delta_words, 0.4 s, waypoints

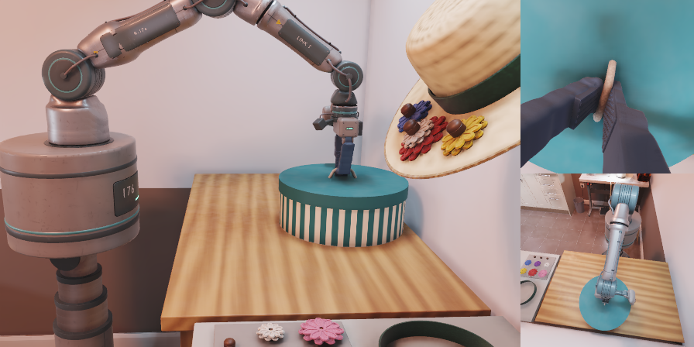R 218 325 1285, 1 100 0, -7 0 100, 7. Base. Camera 467, 0 25 97, 100 -1 0

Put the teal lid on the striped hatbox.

R away 1 tipaway 0 open 24 B500500500
